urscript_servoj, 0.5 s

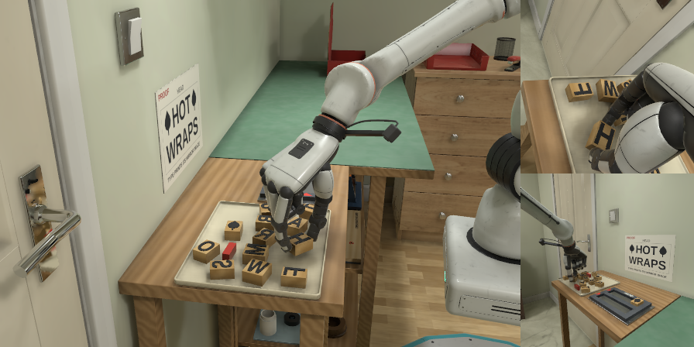R joints -23 -7 129 26 34 -64, 461 258 842, 0 -1 -100, 63 78 -1, 22, tips 21 37 176, 22 95 178, 10 64 89, -15 61 79, -31 60 72. Torso joints 342. Base. Camera 286 1058 1320, 27 -88 -39, -96 -29 -1
servoj([-0.3993, -0.1265, 2.2554, 0.4616, 0.5952, -1.1117])
rq_move(214)
set_thumb([0.021, 0.037, 0.176])
set_index([0.022, 0.095, 0.178])
set_middle([0.010, 0.064, 0.089])
set_ring([-0.015, 0.061, 0.079])
set_little([-0.031, 0.060, 0.072])
set_torso([0.342])
set_base([0.000, 0.000, 0.0000])

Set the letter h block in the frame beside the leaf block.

servoj([-0.2965, -0.1981, 2.2465, 0.3911, 0.6683, -1.0666])
rq_move(242)
set_thumb([0.022, 0.043, 0.175])
set_index([0.023, 0.088, 0.177])
set_little([-0.030, 0.059, 0.073])
